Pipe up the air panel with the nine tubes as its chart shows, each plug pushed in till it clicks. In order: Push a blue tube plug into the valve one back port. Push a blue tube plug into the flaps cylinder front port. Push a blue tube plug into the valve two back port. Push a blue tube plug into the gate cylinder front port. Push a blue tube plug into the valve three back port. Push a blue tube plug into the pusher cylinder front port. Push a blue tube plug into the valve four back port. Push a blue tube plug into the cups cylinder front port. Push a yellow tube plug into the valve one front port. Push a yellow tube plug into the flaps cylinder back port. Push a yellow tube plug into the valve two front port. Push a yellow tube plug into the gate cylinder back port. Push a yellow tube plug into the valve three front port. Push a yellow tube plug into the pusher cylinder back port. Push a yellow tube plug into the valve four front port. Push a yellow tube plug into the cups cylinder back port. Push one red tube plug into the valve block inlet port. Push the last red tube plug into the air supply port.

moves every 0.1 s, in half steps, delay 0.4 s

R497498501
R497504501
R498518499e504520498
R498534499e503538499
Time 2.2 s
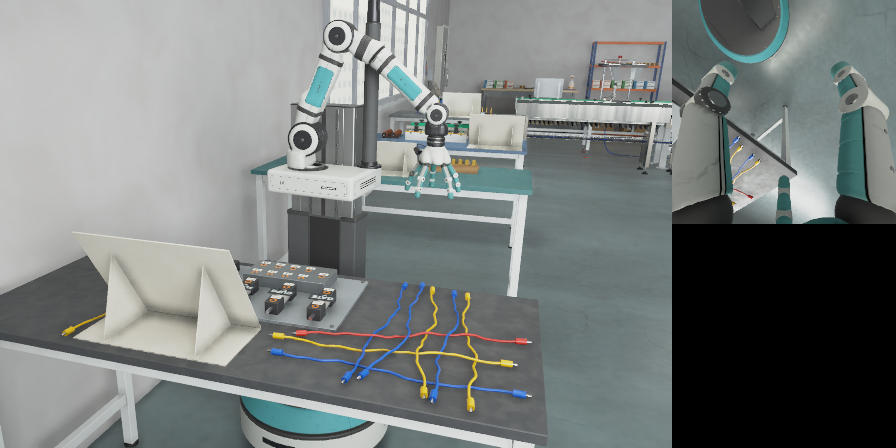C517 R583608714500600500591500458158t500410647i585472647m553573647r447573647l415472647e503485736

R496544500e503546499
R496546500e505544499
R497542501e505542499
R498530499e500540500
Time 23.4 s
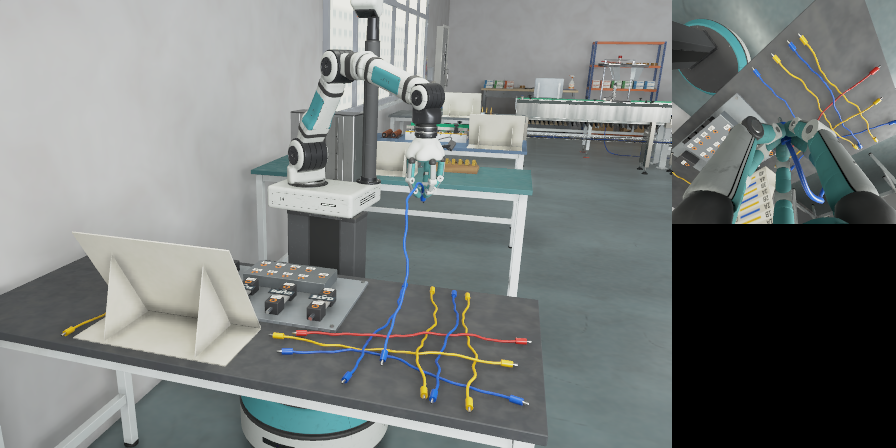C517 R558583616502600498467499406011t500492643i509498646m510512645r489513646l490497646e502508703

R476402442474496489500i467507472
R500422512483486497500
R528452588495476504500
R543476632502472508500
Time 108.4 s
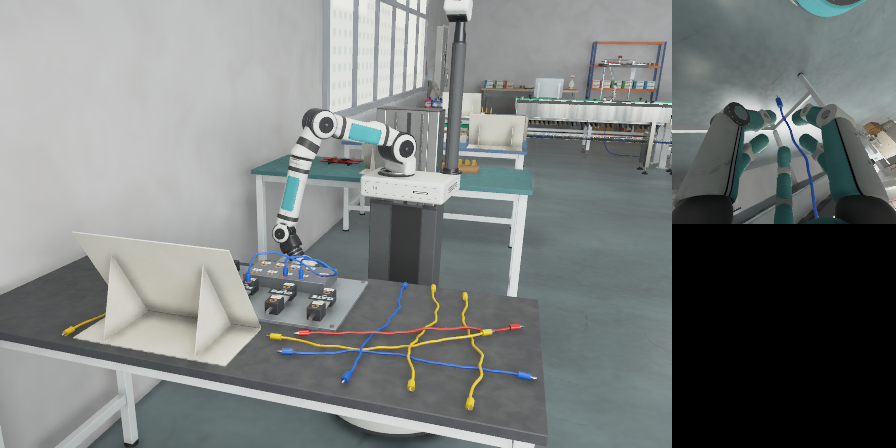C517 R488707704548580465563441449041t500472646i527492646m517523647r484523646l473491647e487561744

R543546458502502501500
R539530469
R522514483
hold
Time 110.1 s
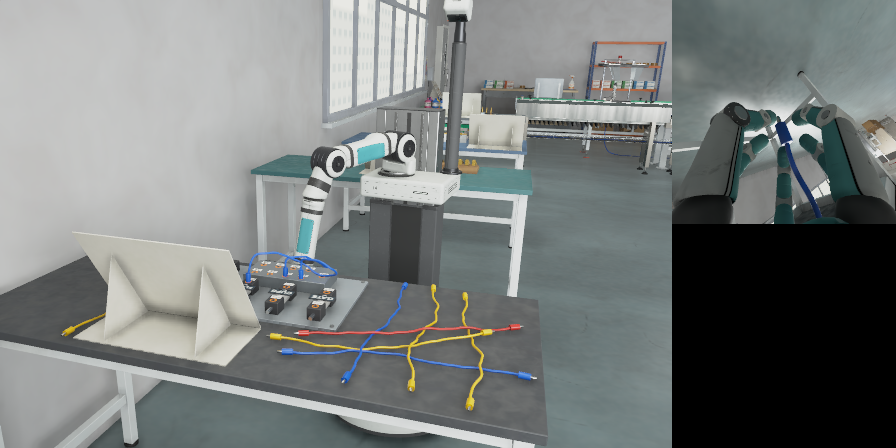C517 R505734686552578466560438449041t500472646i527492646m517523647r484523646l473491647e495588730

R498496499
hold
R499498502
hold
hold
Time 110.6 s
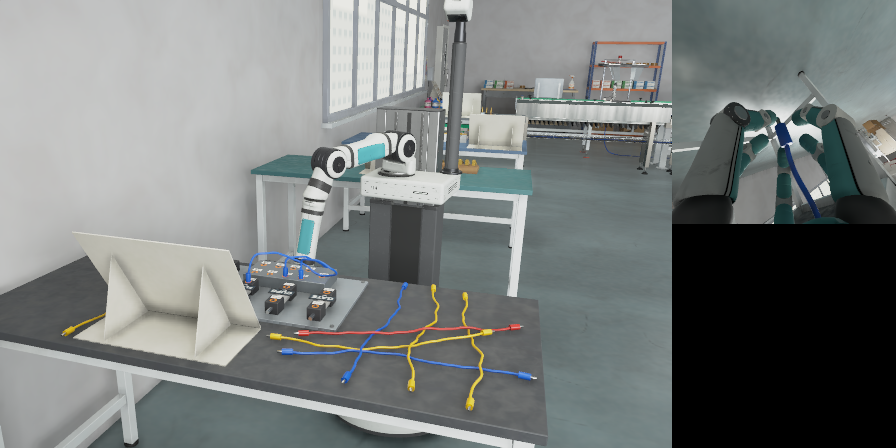C517 R504734686552578466560438449041t500472646i527492646m517523647r483523646l473491647e495588729

Rt500501500i499500500m499499500r500499500l502500500
Rt500505500i496501500m497496500r502497500l505501500
hold
Rt500505500i496501500m497496500r503497500l505502500
Rt500505500i496501500m497496500r503497500l505502500
Rt500504500i496501500m497496500r503496500l505502500
Rt500505500i496501500m497496500r502496500l505502500
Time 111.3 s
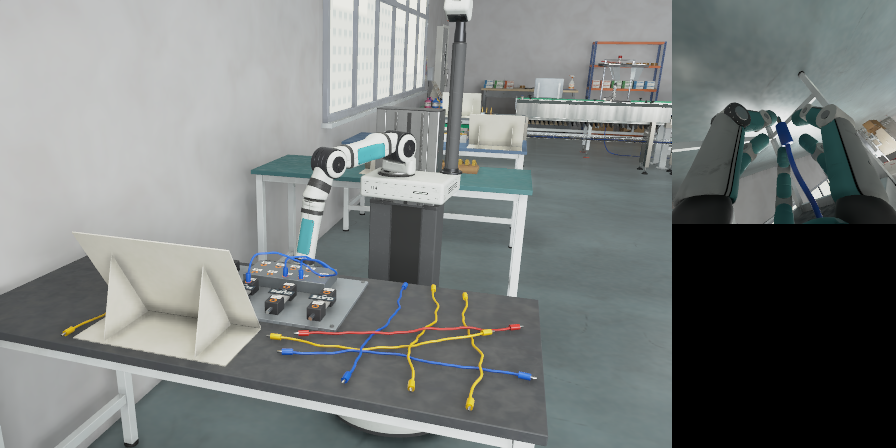C517 R504734686552578466560438449036t500474646i525492646m515521647r484522646l475492647e495588729

Rt500505500i496501500m497496500r502496500l505502500
Rt500505500i496501500m497496500r503496500l505502500
Rt500505500i496501500m497495500r503496500l506502500
Rt500505500i495502500m497495499r503496500l506502499
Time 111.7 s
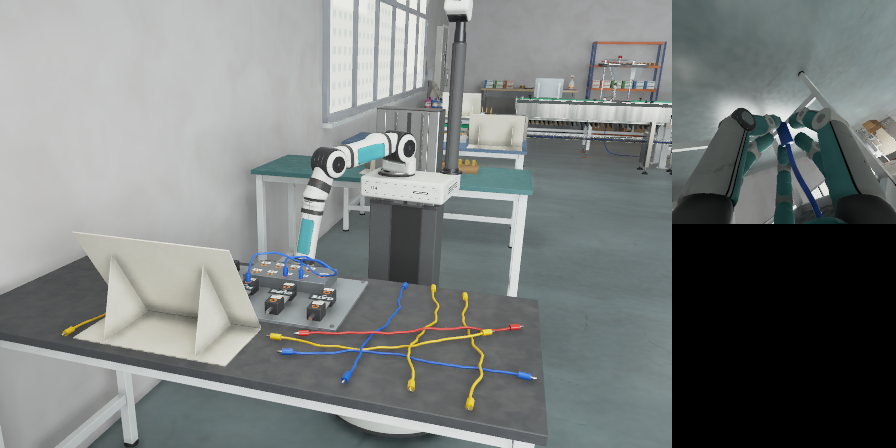C517 R504734686552578466560438449025t500480646i521493646m512516647r487518646l481494647e495588729

Rt500499500i495502500m499499499r503496500l506502499
Ri495502500r500500499l501500499
Rt500499499i495502500
Rt500511495i488504492m490488492r509488492l514505491
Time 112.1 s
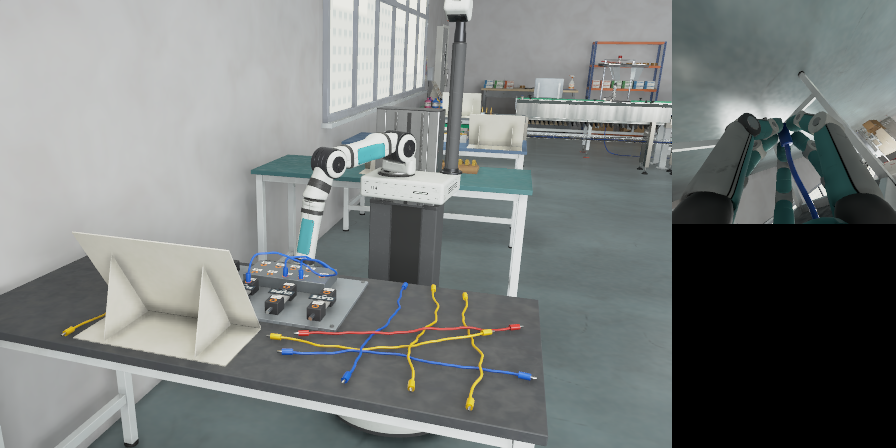C517 R504734686552578466560438449016t500485647i516494647m510513648r490514647l486496648e495588729

Rt500520489i477507482m483477482r516478483l527509481
Rt500522486i473509477m481474477r519475478l532510476
Rt500517490i477507483m484479483r515480484l526509482
Rt500516490i478507484
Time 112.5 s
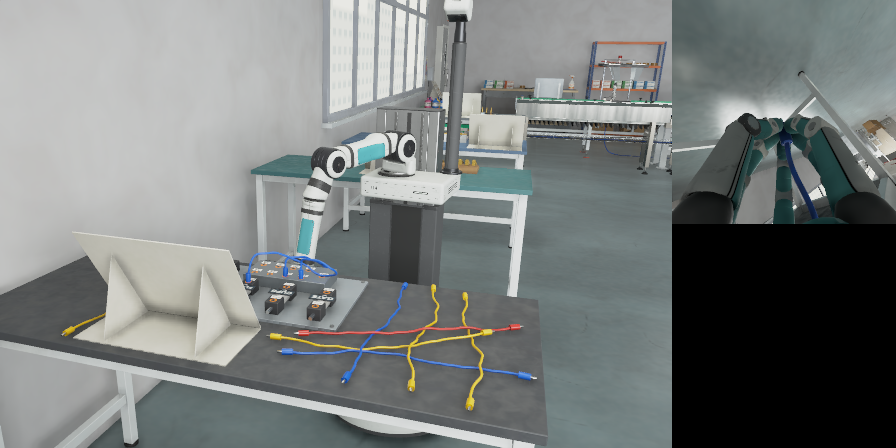C517 R504734686552578466560438449016t500485647i513496648m510513647r490513647l487496647e495588729

hold
Rr515480484l526508481
hold
hold
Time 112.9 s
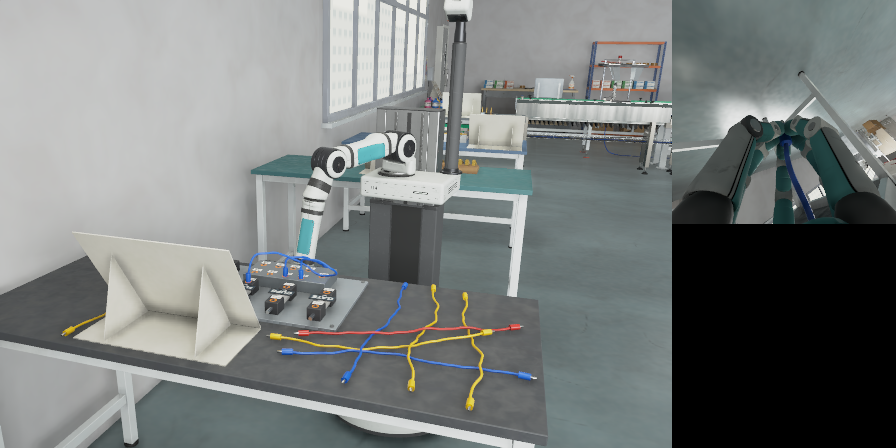C517 R504734686552578466560438449010t500489645i511496646m508511646r491511646l489496647e495588729

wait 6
Ri479507485r516481484
hold
hold
R506470517
R511440537
R515414553t500517489i477508483m482479481r517479482l527509479
R521398563t500520487i475509481m481476478r519477479l530510476
R518382561503504502500t500522485i472509478m479474475r520475476l533511473
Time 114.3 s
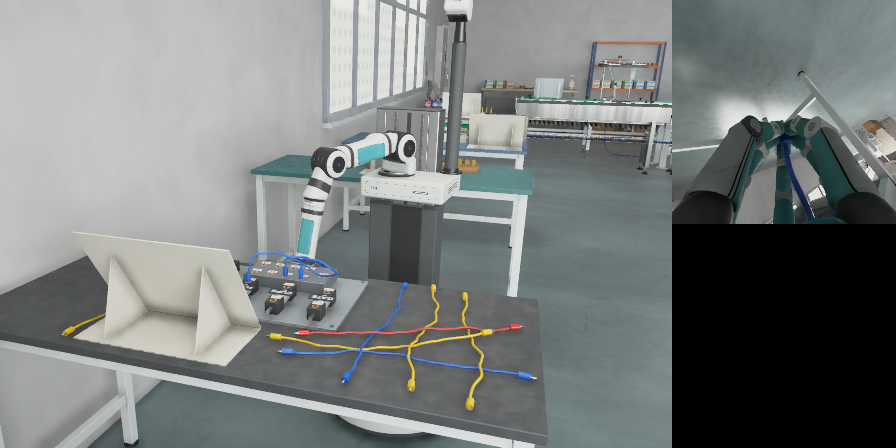C517 R505732687552578466560438449010t500488646i512496646m509511646r492511646l489496647e495585730

R514374552509508505500t500523484i471510476m478473473r521474474l534511471
R505372535514512508500
R496376519516516512500
R492380509517518515500
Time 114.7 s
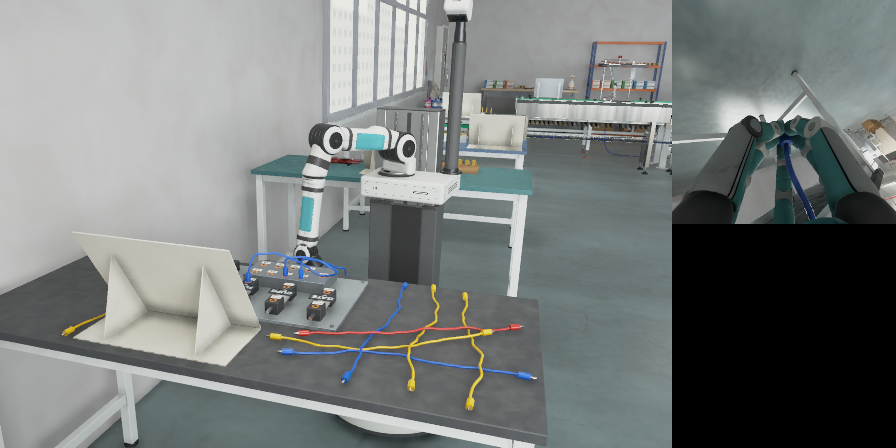C517 R508710700550579465560439447010t500489645i512496646m509511646r492511646l489496647e494561735

R491382504517520515500
R489384503516522516500
R488388500514526515500
R488392497515530514500
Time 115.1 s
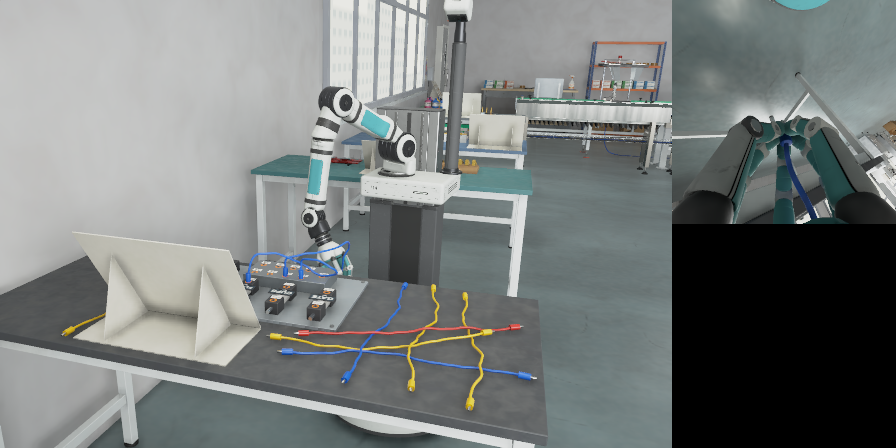C517 R508683705538587469558451434009t500489645i512497646m509511646r492511646l489496647e506531743

R486396496516532512500
R487410495517540507500
R486424492514548504500
R486430492513552501500
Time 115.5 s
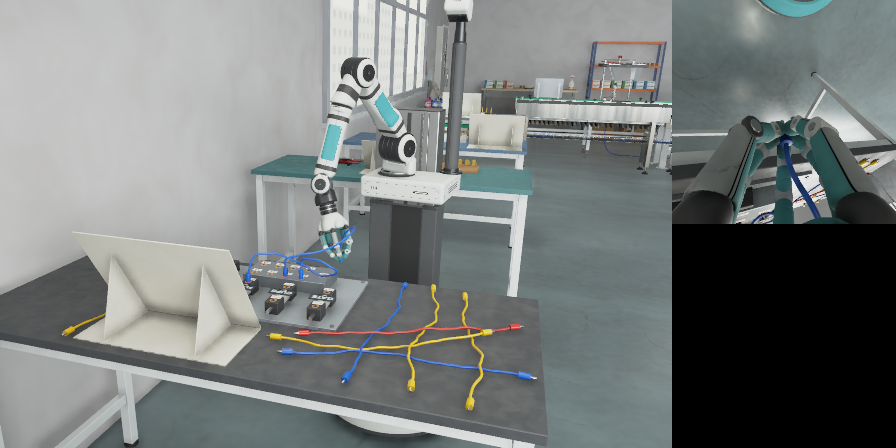C517 R505659706522594473548466419009t500489645i512497646m509511646r492511646l489497647e525510755

R487432490513554501500
R487438490512556500500
R488446488510558499500
R488452488509562496500t501522484i472510477m478473472r521473473
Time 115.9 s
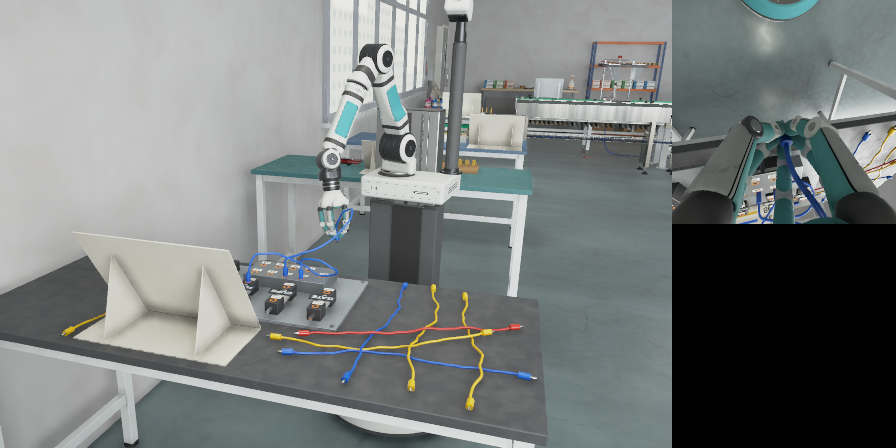C517 R501641704510597479518477404009t500489645i512497646m509511646r492511646l489497647e538501765

R486454487509562496500
R486454487507562500500i470510474m479473473r520473474l533511472
R488454488506562501500
R488454488506562501500
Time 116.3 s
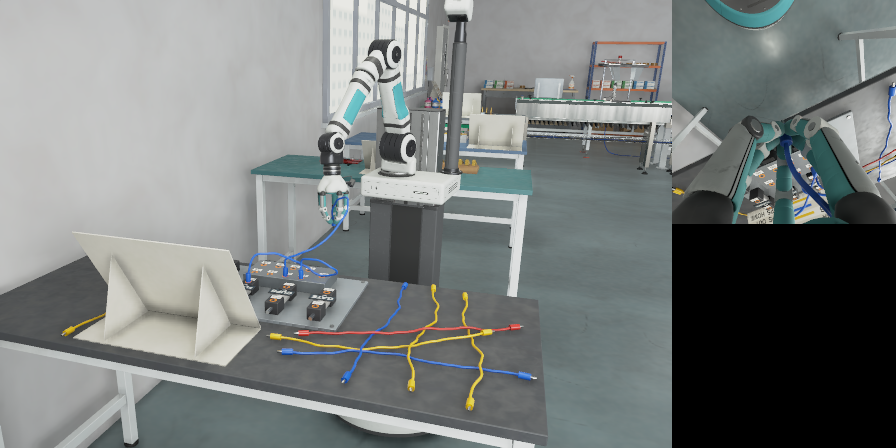C517 R499630702503599484481485403009t500489645i512497646m509511646r492511646l489497647e543499769

R488454488504564500500
R486448487503570502500
R486442485502576504500
R486442485501578505500
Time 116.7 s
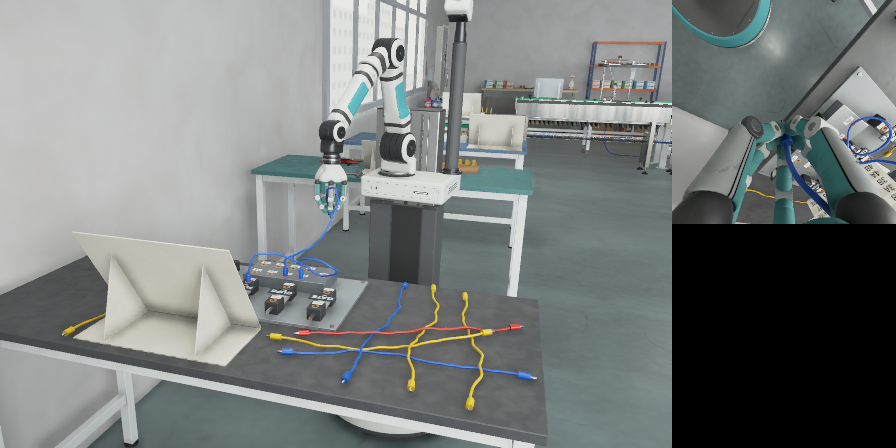C517 R496619699496599490434490426009t500489645i511496646m509510646r492511646l489497647e547497771

R486450487500570507500
R489460491500554507500
R493478496500528504500
hold
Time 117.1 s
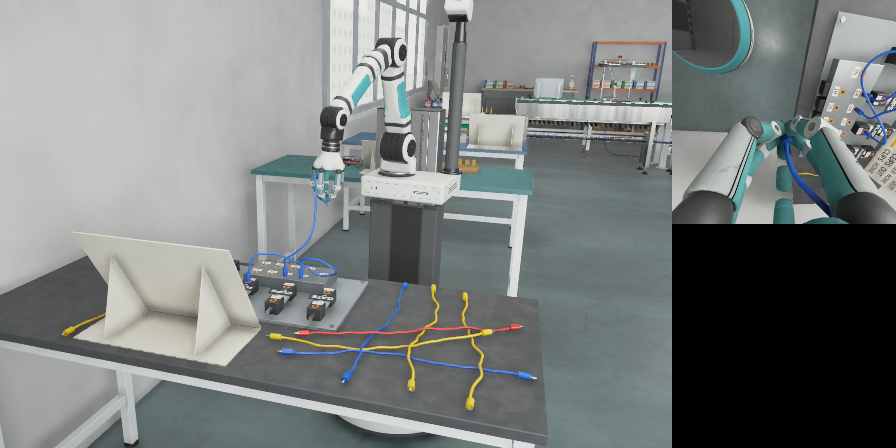C517 R493609696490599496407490465009t500489645i511496646m509510646r492511646l489497647e549497772

hold
hold
hold
hold
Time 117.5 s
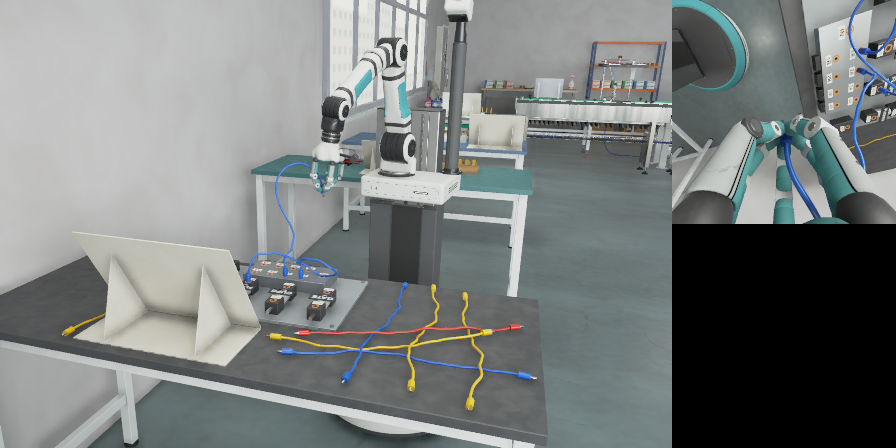C517 R491602694486599500401486497009t500489645i511496646m509510646r492511646l489497647e549497772

hold
hold
hold
hold
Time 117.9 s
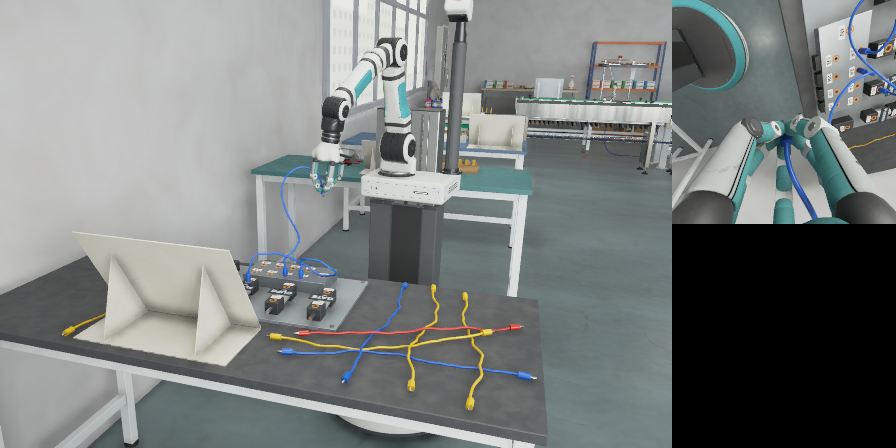C517 R491602694486599500401486496009t500489645i511496646m509510646r492511646l489497647e549497772

hold
B503500500
B512502500
B524503500
B534504500
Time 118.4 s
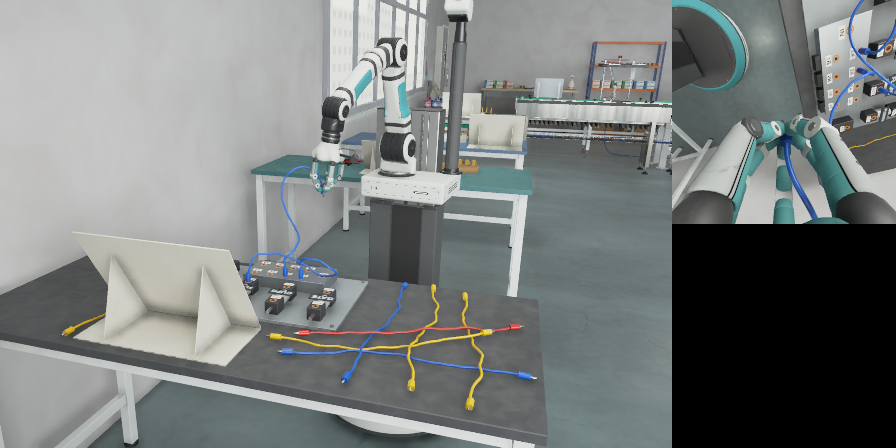C517 R491602694486599500401486496009t500489645i511496646m509510646r492511646l489497647e549497772

R496502495501502498500 B538505500
B536505500
R501498503500500500500 B527503500
B514502500
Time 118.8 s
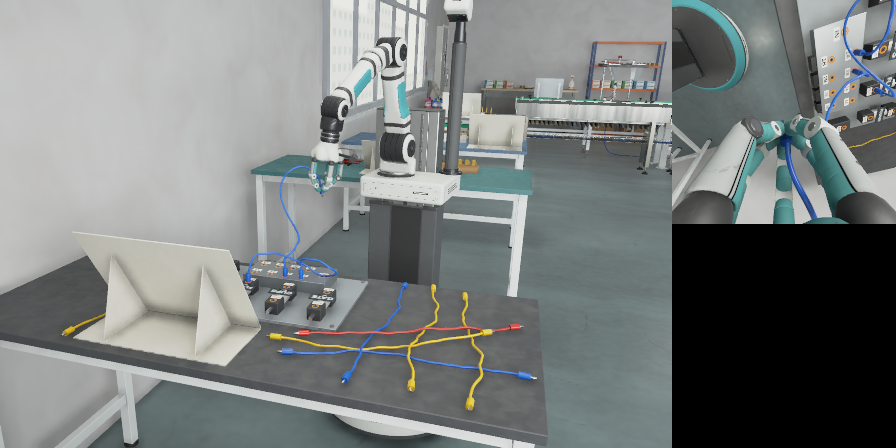C517 R490602690486599499401485496009t500489645i511496646m509510646r492511646l489497647e548497767

hold
hold
hold
hold
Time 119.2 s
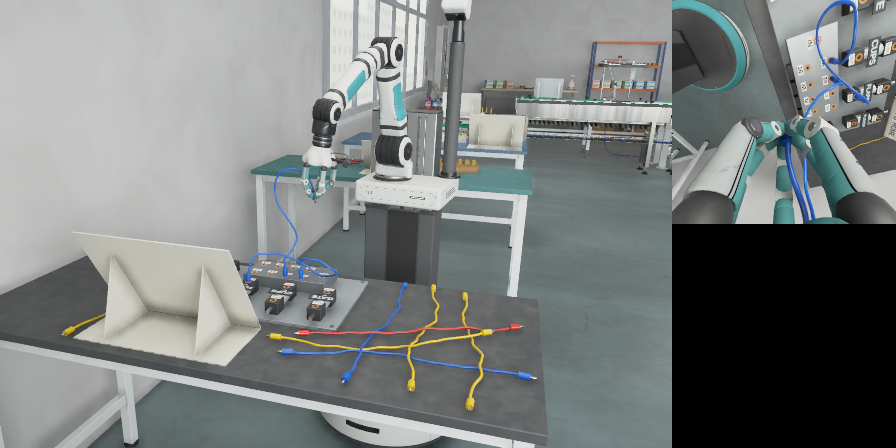C517 R484603673486599500401486497009t500489645i511496646m509510646r492511646l489497647e543497752

hold
hold
hold
R505498471501506503500
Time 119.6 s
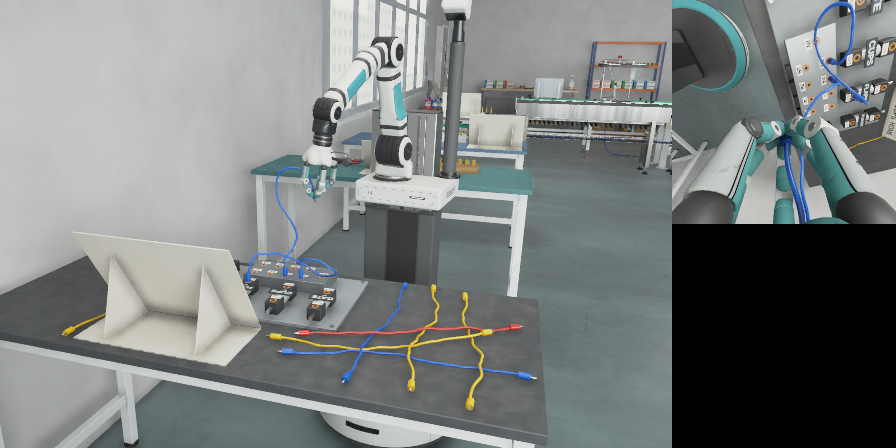C517 R485602674486599500401486497009t500489645i511496646m509510646r492511646l489497647e543497752

R513498434501514503500
R519500400502520504500
R522500379501524505500
R523498370500526507500
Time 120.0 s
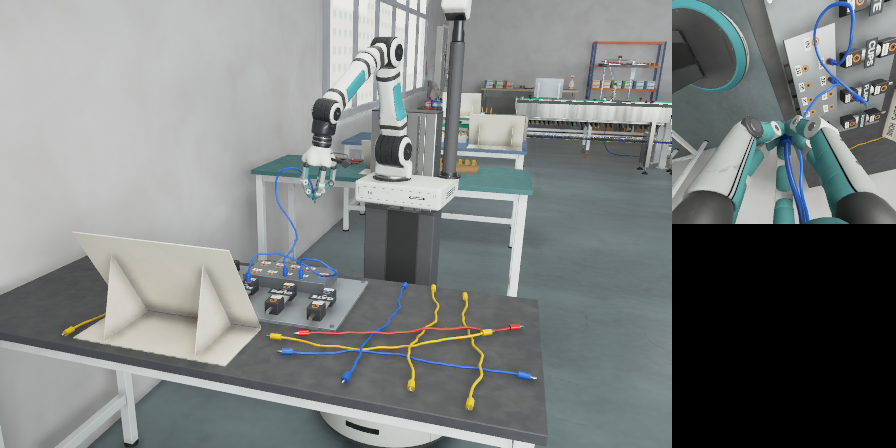C517 R484602673486599500401486497009t500489645i511496646m509510646r492511646l489497647e542497750

R523498370500528507500
R523500372500526507500
R523506377500524507500
R519530395499522506500
